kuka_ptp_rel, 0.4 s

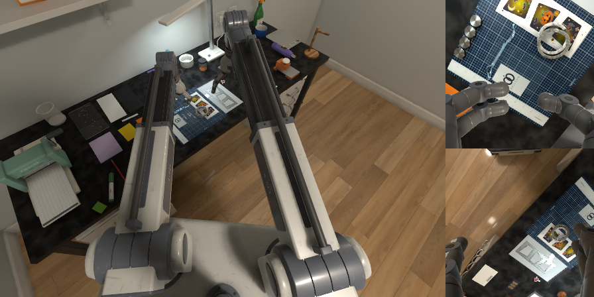R joints -17 103 218 0 -103 -73, 645 15 293, 0 0 -100, 0 100 0, 126, tips 0 -75 146, 12 74 147, -12 74 147. L joints 8 89 207 1 -80 65, 711 265 144, 16 1 -99, -27 -96 -5, 31, tips 0 28 129, 12 -20 130, -12 -20 130. Torso joints 636. Camera 30 6 842, 52 4 -85, 8 -100 0

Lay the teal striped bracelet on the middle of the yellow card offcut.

L: PTP_REL {A1 -3.97, A2 -2.86, A3 35.8, A4 -0.60, A5 4.45, A6 1.24}
L: GRIP(20.7)
L: SET_thumb({thumb_x 0.0, thumb_y -4.8, thumb_z -0.1})
